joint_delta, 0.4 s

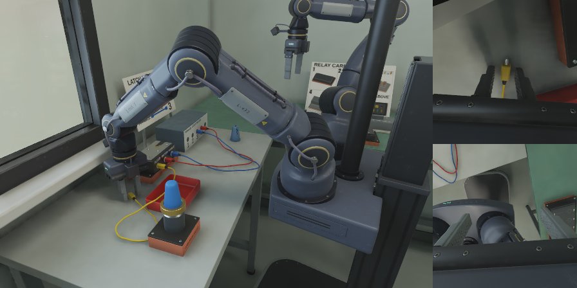R joints -37 -18 -5 114 -18 95 33, 240 -201 308, 0 0 -100, 0 -100 0, 110. L joints 29 41 12 84 -33 54 -16, 506 394 18, 0 0 -100, -26 -97 0, 32. Torso joints 534. Base. Camera -75 840 499, 48 -77 -42, -85 -53 0

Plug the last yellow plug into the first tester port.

L502502499505498489501500 B500500500
